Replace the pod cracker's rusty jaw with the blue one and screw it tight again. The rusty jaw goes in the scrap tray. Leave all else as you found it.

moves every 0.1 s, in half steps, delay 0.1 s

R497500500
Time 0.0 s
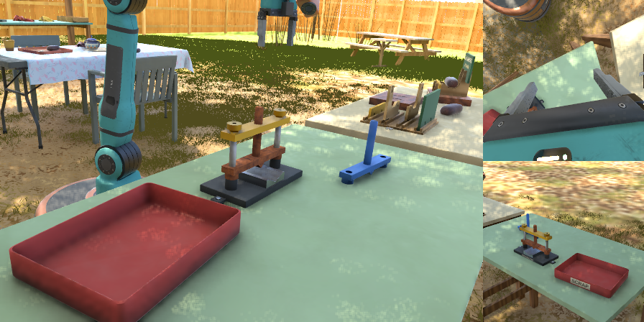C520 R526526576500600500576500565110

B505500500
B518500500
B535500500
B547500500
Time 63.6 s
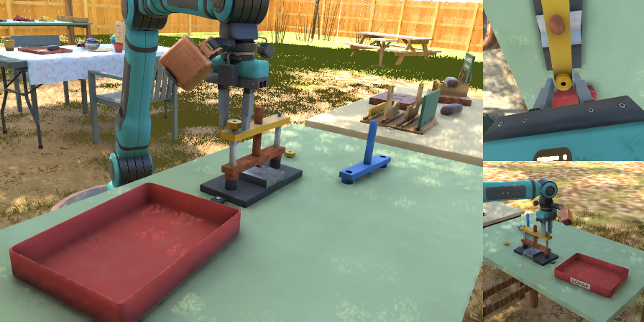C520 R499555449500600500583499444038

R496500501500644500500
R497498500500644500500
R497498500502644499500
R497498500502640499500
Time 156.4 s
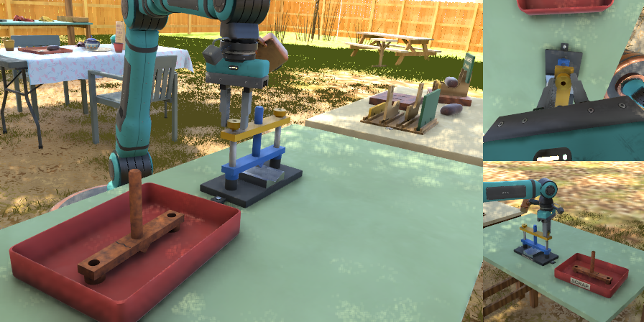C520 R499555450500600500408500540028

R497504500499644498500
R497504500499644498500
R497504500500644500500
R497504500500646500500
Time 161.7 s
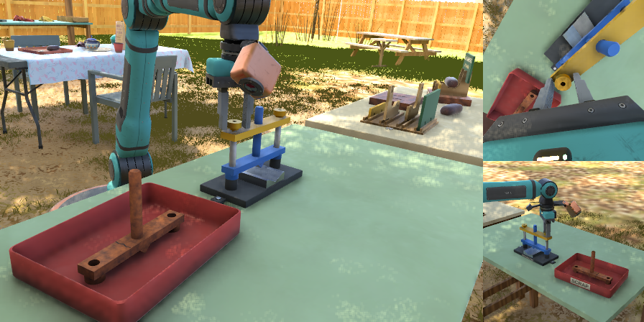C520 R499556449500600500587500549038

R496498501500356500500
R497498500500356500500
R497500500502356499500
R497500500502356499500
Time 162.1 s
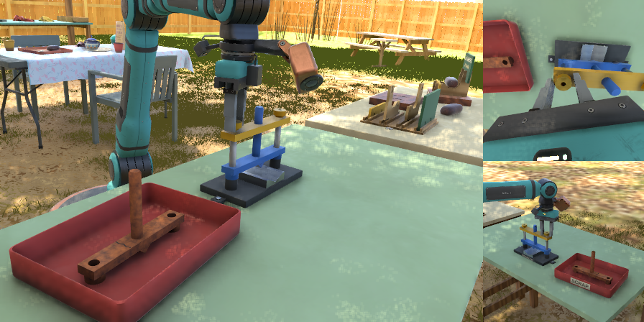C520 R498555449500600499523501597038

R497500500502356499500
R497498500500356500500
R497498500500356500500
R498498501500356500500
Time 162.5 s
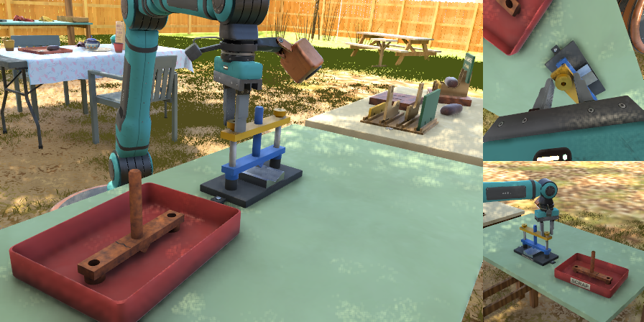C520 R499555449500600500443500582038

R498500501500360500500
R497500500500374500500
R497500500501396502500
R497500500501432502500
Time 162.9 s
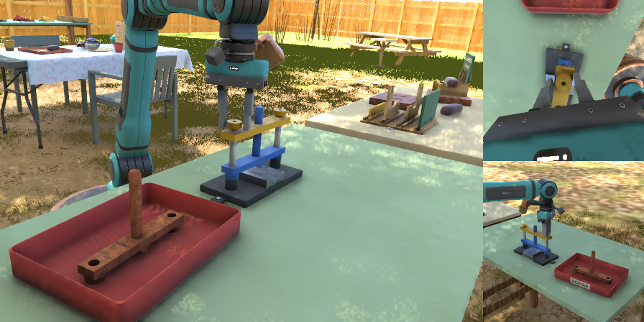C520 R499555449501600500401501516038

R497500500501470502462
R497500500500518500500
R498500501500558500500
R498500501500596500500
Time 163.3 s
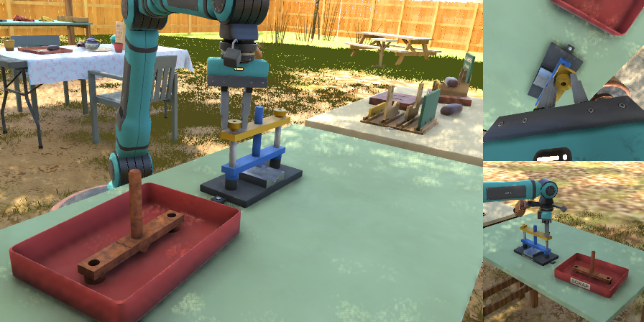C520 R499555449500600500400500490027

R498500501500620500500
R498500501500636500500
R497500500500642500500
R497500500500644500500
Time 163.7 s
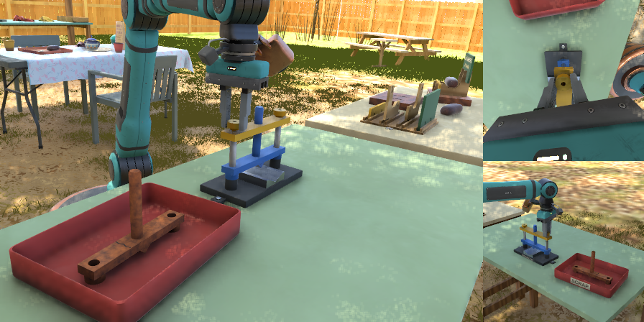C520 R498555449500600500413500550027

R497500500500644500500
R498500501500644500500
R498500501500644500500
R498500501500644500500
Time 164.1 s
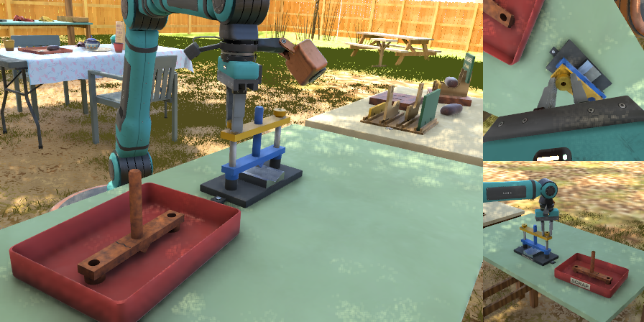C520 R498555449500600500478500598027

R498500501500644500500
R497500500500644500500
R497500500500644500500
R497500500500644500500
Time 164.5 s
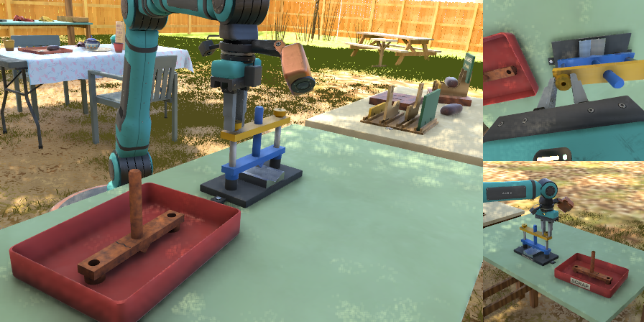C520 R498556449500600500557500582027

R497500500500644500500
R497500500500644500500
R497500500500644500500
R497500500500644500500
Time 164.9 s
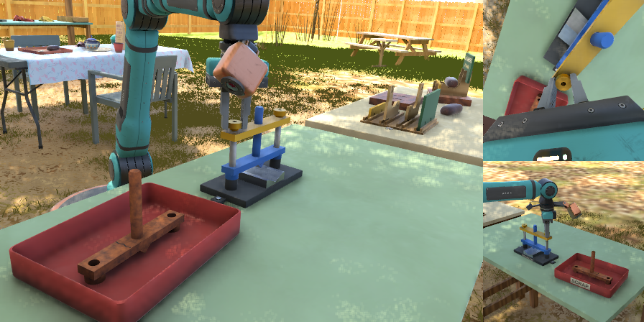C520 R498556450500600500599500513027

R497500500500644500500
R497500500500644500500
R497500500500644500500
R497500500500644500500
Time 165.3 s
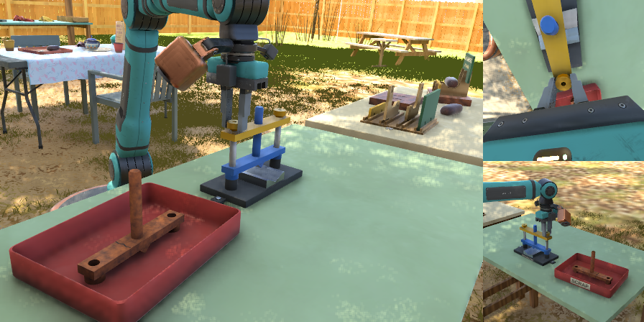C520 R499556449500600500576500435027

R497500500500642500500
R497500500500642500500
R497500500500640500500
R497500500500626500500
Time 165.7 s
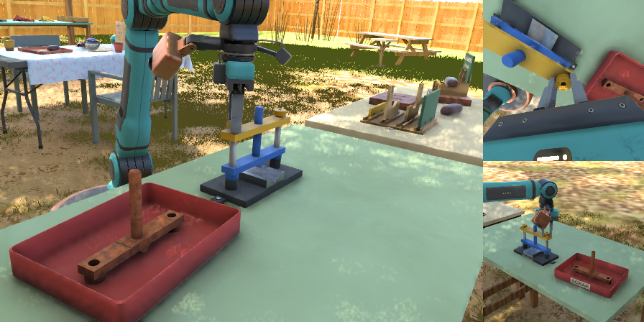C520 R499556449500600500504500400027

R497500500500606500500
R497500500500568500500
R497500500500536500500
hold
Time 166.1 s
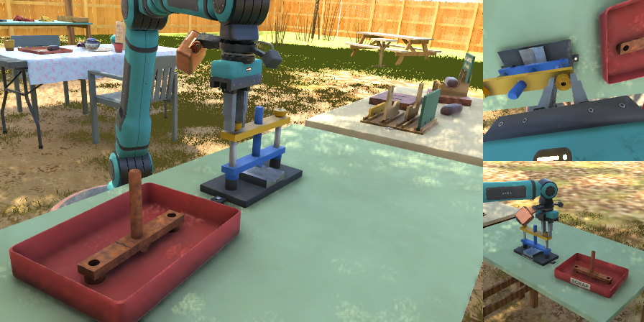C520 R499556449500600500444500417027

hold
hold
hold
R497500500500470500511
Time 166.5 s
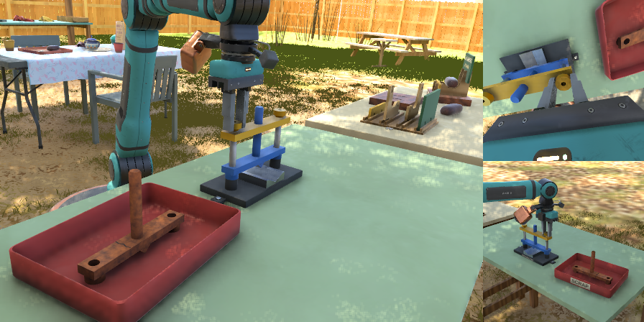C520 R499556449500600500439500421027

R497500500500440500500
R497500500500402500500
R497498502500378500500
R497498502500364500500
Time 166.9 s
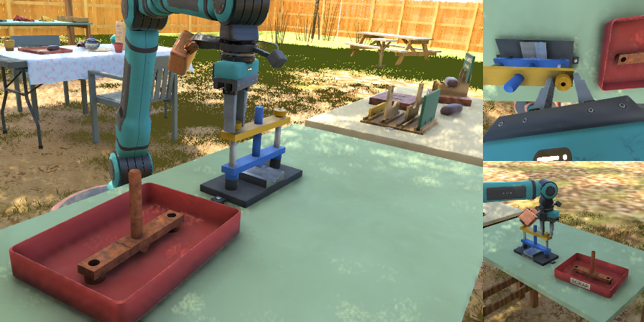C520 R499556449500600500471500404038

R498498501500358500500
R497500500500358500500
R497500500499356498500
R497500500499356498500
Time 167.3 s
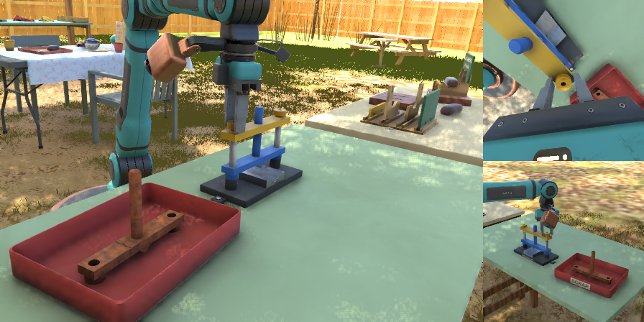C520 R499556449500600500550501413038

R497500500499356498500
R497500500500356500500
R497500500500356500500
R496500501499356498500
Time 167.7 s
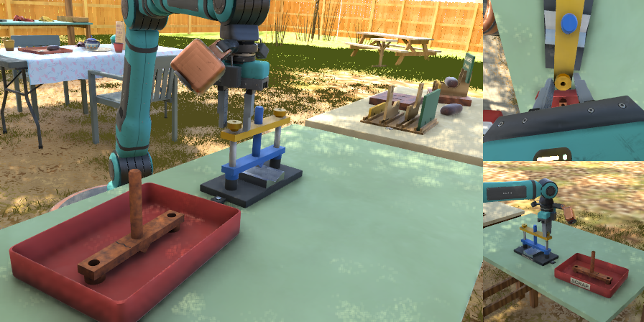C520 R499556449500600501598500478038

R496500501499356498500
R496500501499356498500
R498498501499356498500
R498498501500358500500
